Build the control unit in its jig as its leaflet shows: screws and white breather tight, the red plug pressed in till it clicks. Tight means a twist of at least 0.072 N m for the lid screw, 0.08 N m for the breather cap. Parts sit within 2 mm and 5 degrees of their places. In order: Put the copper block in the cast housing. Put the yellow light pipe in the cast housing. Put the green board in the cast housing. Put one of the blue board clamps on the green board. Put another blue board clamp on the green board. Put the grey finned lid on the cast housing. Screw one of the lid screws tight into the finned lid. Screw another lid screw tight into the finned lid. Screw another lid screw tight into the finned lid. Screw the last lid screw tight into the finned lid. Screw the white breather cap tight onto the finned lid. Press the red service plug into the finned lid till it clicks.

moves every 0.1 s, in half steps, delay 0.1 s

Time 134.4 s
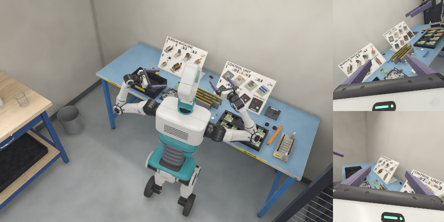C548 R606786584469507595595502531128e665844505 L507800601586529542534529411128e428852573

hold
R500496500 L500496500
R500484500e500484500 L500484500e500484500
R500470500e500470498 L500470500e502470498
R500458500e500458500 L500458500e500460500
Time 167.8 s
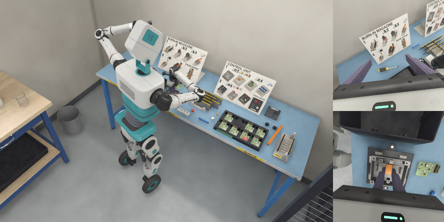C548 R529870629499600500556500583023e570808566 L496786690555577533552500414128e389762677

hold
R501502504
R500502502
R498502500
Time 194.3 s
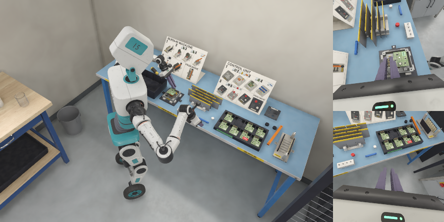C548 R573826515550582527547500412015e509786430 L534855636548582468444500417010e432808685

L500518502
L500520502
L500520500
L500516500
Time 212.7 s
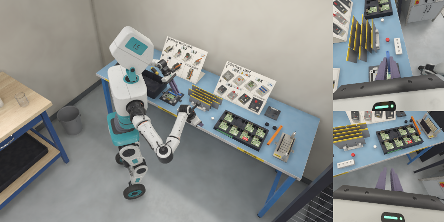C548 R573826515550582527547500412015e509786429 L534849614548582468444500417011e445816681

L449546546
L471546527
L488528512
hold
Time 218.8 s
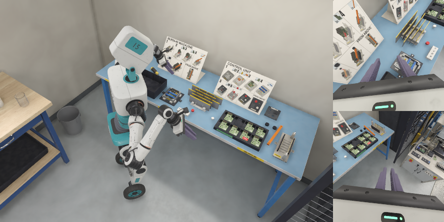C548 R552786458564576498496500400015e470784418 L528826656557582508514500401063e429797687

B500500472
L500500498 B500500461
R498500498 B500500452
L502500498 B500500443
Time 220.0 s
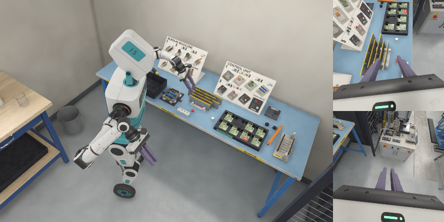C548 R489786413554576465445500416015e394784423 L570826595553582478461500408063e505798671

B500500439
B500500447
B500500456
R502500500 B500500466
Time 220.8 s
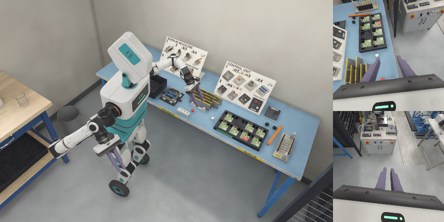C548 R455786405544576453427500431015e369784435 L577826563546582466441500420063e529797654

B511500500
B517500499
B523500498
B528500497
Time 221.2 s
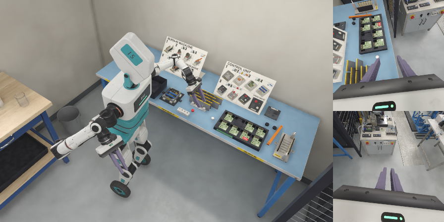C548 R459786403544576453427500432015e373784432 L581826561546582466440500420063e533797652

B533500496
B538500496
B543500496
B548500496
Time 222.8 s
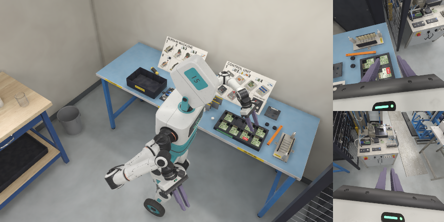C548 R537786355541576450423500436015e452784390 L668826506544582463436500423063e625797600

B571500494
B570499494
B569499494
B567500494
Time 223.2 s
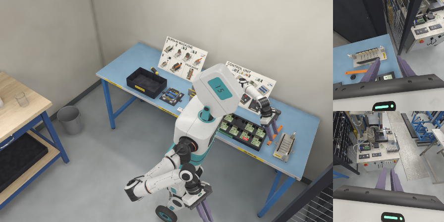C548 R561786339540576450422500438015e477784375 L695826487543582462434500425063e654797582

B564500494
B561500494
B558500495
B555500496
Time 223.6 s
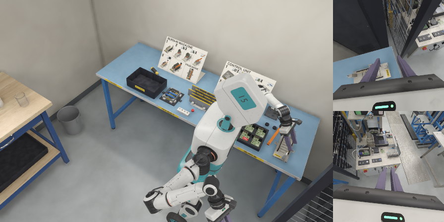C548 R583786324539576449421500439015e500784362 L720826469542582461433500426063e680797565

B551499496
B547499496
B542500496
B537500496
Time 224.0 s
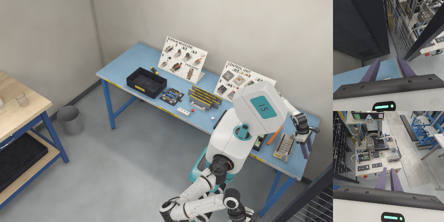C548 R601786311539576448420500440015e518784350 L739826455542582461432500427063e701797551

B532500497
B527500498
B522500498
B516500499
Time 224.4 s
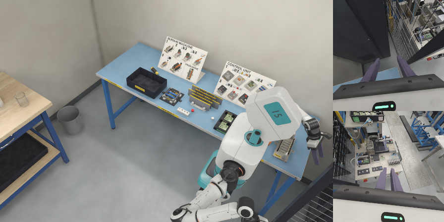C548 R612786303538577448419500441015e529784343 L751826445541582460431500427063e714797542

B510500499
B505500499
hold
hold
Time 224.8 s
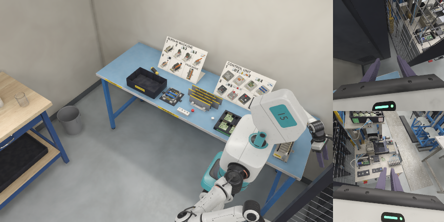C548 R615786300538576448419500441015e533784340 L755826442541582460431500428063e719797539

L520504528500482500500
L542510560500462500500
L559514583500448500500
L568516597500440500500
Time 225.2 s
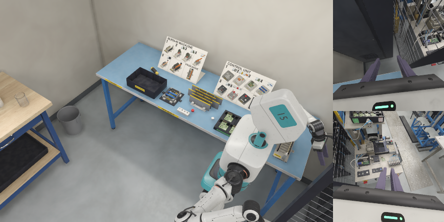C548 R615786300538576448419500441015e533784340 L760827448546582466442499419063e717795542

L569518605500436500500
L567518607500434500500
L564516609502434500500
L558518610502434500500
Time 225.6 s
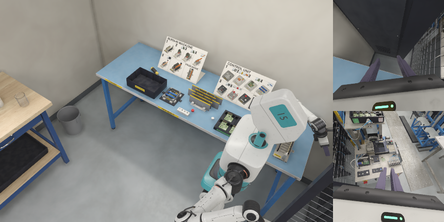C548 R615786300538576448419500441015e533784340 L777832474557582495492499400063e712790547

L550520610502434498500
L543520615502434498500
L534520618502436500500
L526520618502436500500
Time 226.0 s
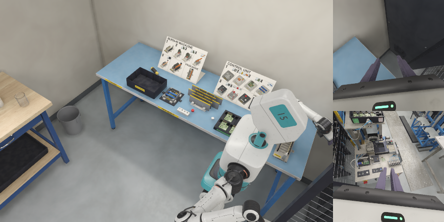C548 R615786300538576448419500441015e533784340 L786835496554582520536499407063e713791546

L516522620500434500500
L504522620500434500500
L489522620502434500500
L474522617502436500500
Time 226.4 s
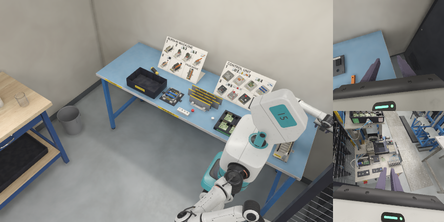C548 R615786300538576448419500441015e533784340 L790840522537582543576499435063e712792546

L458520613502436500500
L445520606502436500500
L432520598500436500500
L423518592500434500500
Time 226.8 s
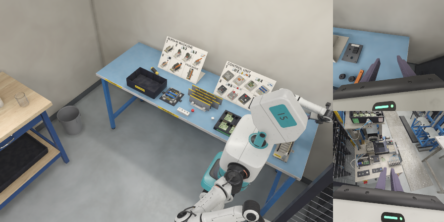C548 R615786300538576448419500441015e533784340 L782845547512582556598500480063e710788549

L420518588500434500500
L416520585500436502500
L415520583500436502500
L417524579500436500500
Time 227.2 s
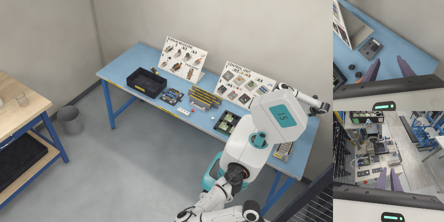C548 R615786300538576448419500441015e533784340 L764849568483582555596500530063e705778552

L420530577500436500500
L425534572500438500500
L442538553500450500500
L464538532500464500500
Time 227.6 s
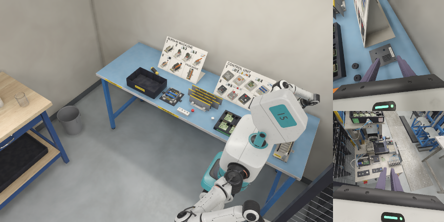C548 R615786300538576448419500441015e533784340 L746856585459582540570500572063e703774553

L482524513500480502500
L495506503
hold
hold
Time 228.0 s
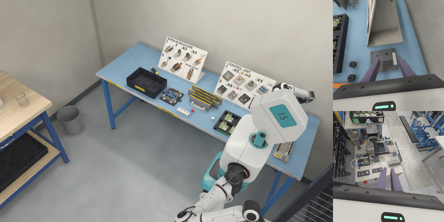C548 R615786300538576448419500441015e533784340 L741861589452582532556501583063e705778553

L497512495
L492524490
L491530492502500498500
L495528495
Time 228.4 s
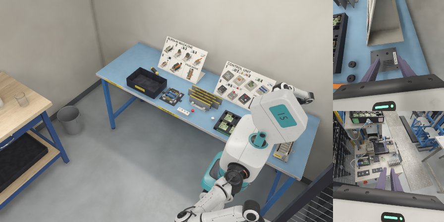C548 R615786300538576448419500441015e533784340 L740863588452582532556501583063e705778553

L498522498500500500500
L500518500
L500518500
L500516500
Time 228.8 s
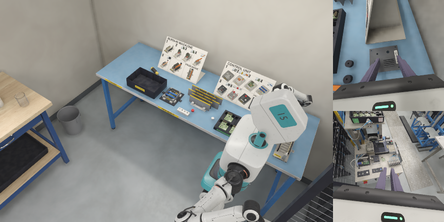C548 R615786300538576448419500441015e533784340 L740869588453582533556500583063e705781552

L500508500
hold
L500500500
L500500500500500500460
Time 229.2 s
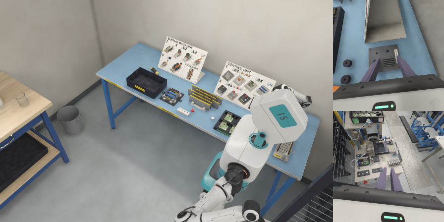C548 R615786300538576448419500441015e533784340 L739871588453582533556500583063e706781552

L500500500500500500460
L500500500500500500460
L502500500500500500460
L502502500500500500460
L500502500500500500490
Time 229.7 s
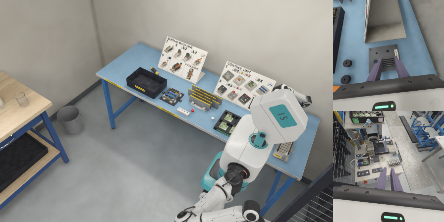C548 R615786300538576448419500441015e533784340 L739871588453582533556500583042e706782552

L500502500500500500490
L500502500500500500490
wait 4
L505482497500506500500
L514464488500514500500
L533448471500532500500
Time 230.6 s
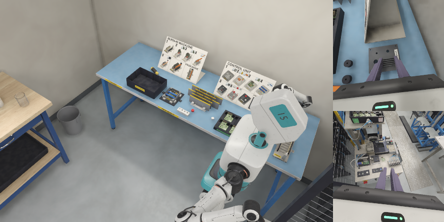C548 R615786300538576448419500441015e533784340 L741868587454582534559499581042e705780552

L556444449500552500500
L570450435500560500500e495496503
L577462428500562502500
L580472425500562502500
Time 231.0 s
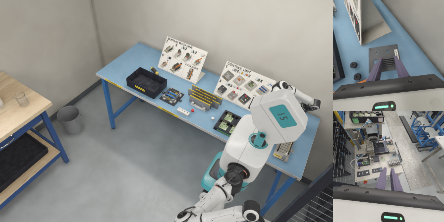C548 R615786300538576448419500441015e533784340 L753857575471582549586499552042e703775553

L580476423500560500500
L581476421500560500500
L579476418500562500500
L576478414500562500500
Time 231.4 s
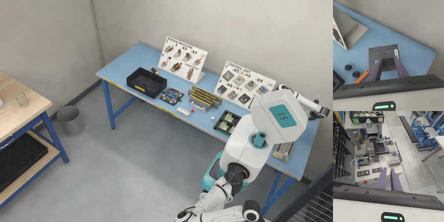C548 R615786300538576448419500441015e533784340 L771852558496582558600500506042e707783551

L571478409500562500500
L558474400500562500500
L547474394500562500500
L531474392500562500500
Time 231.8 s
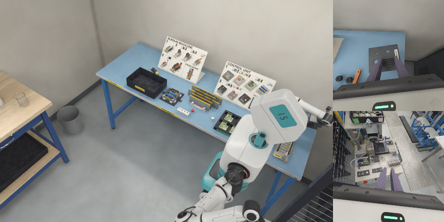C548 R615786300538576448419500441015e533784340 L787846533526582552589500454042e712791547

L519474388498562500500
L506472385498562500500
L493474385500562500500
L483474387500562500500
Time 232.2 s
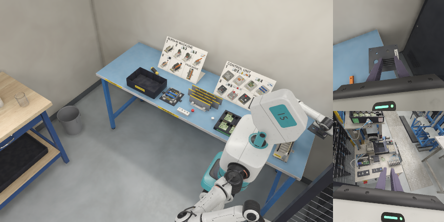C548 R615786300538576448419500441015e533784340 L789841511545582536562500421042e712792546

L475474388500562500500
L464476390500562500500
L456478391500562502500
L449478394500562502500
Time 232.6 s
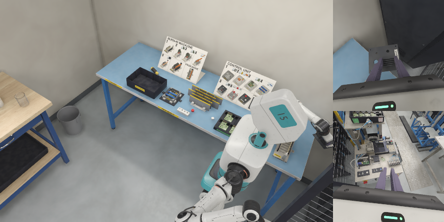C548 R615786300538576448419500441015e533784340 L782835486557581511518501402042e713791546

L443478395498562502500
L439476398498562500500
L436478400500562500500
L434480401500562502500e515512484
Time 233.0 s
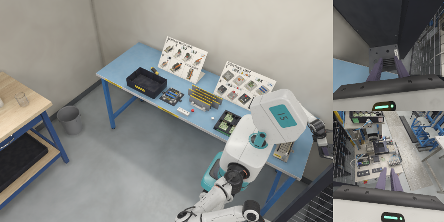C548 R615786300538576448419500441015e533784340 L768830461554582481465501406042e714792545

L436480404500560502500e520516479
L445482419500550500500
L459488442500538500500
L479494470498520500500
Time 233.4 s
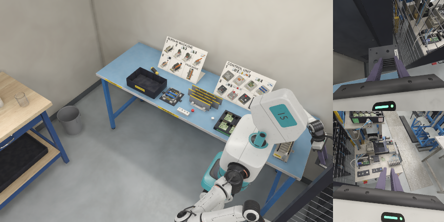C548 R615786300538576448419500441015e533784341 L756827444544582463434501424042e718796540

L493496491498506500500
hold
hold
hold
B498500500
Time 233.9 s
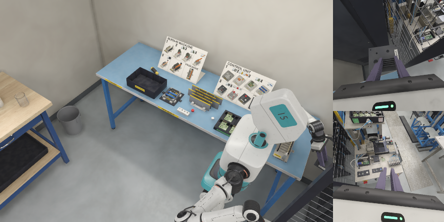C548 R615786300538576448419500441015e533784341 L755826442541582460430500428042e719797539

B493500500
B487500500
B482500500
B477500500
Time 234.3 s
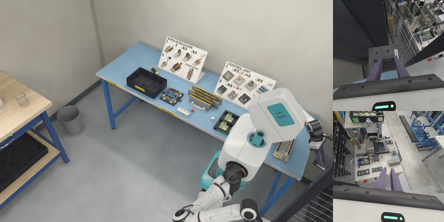C548 R612786302538576448419500441015e530784342 L752826444541582460430500428042e716797541

B472500500
B468500500
B463500499
B459500499
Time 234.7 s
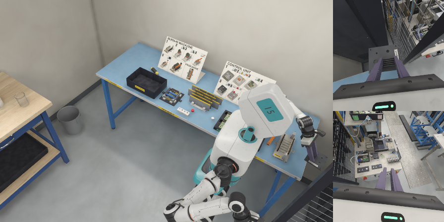C548 R599786311538577448419500441015e517784351 L739826452541582460430500428042e703797550

B455500500
B451500500
B447500500
B443500500
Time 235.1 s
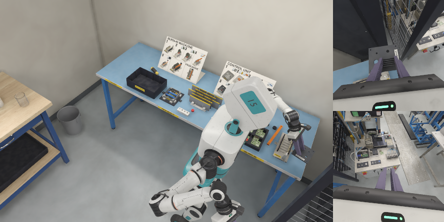C548 R584786321538576448419500441015e504784360 L724826463541582460430500428042e690797558

B440500500
B438500499
B435500499
B433500500
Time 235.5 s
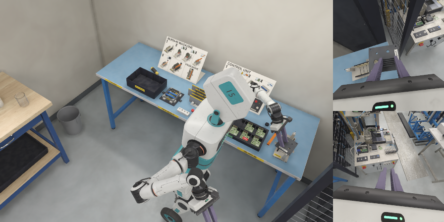C548 R561786336538576448419500441015e482784375 L701826478541582460430500429042e668797573

B431500500
B430500500
B428500499
B427500499
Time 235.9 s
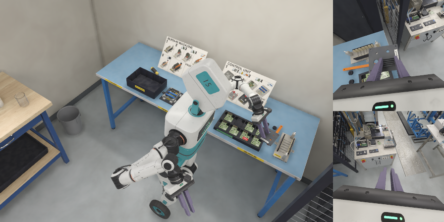C548 R535786354538576448419500441015e456784392 L675826495541582460430500429042e643797590

B427500500
B428500500
B428500499
B428500499
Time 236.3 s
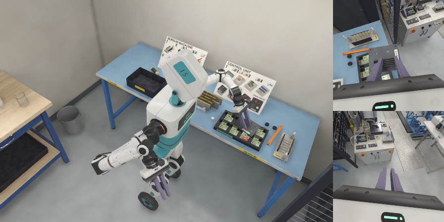C548 R508786372538576448419500442015e429784411 L648826513541582460430500429042e616797608

B429500500
B430500500
B432500500
B434500500
